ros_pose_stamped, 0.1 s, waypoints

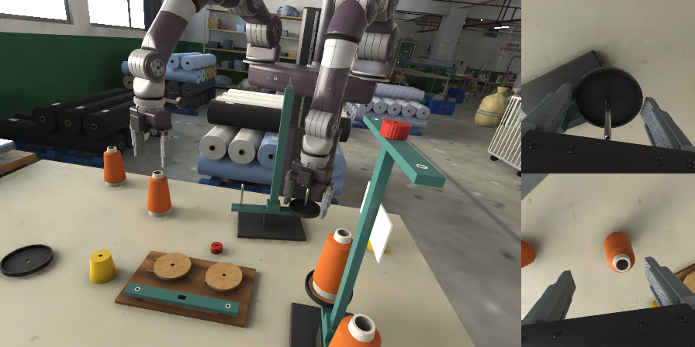R 550 -267 159, 0 0 -100, 15 99 0, 94. L 428 126 75, 0 0 -100, 17 98 0, 94. Base. Camera 1098 233 460, -85 -31 -42, -38 92 10
right_pose: {position: {x: 0.5504, y: -0.2666, z: 0.1587}, orientation: {x: -0.076, y: -0.997, z: -0.001, w: 0.000}}
right_gripper: {position: 0.0940}
left_pose: {position: {x: 0.4280, y: 0.1259, z: 0.0746}, orientation: {x: 0.088, y: 0.996, z: 0.000, w: 0.000}}
left_gripper: {position: 0.0940}
base: {forward: 0.0000, left: 0.0000, turn_left: 0.000}

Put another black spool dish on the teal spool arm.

right_pose: {position: {x: 0.5498, y: -0.2663, z: 0.1584}, orientation: {x: -0.079, y: -0.997, z: 0.000, w: 0.002}}
left_pose: {position: {x: 0.4280, y: 0.1254, z: 0.0857}, orientation: {x: 0.088, y: 0.996, z: 0.000, w: 0.001}}
base: {forward: 0.0000, left: 0.0006, turn_left: 0.000}
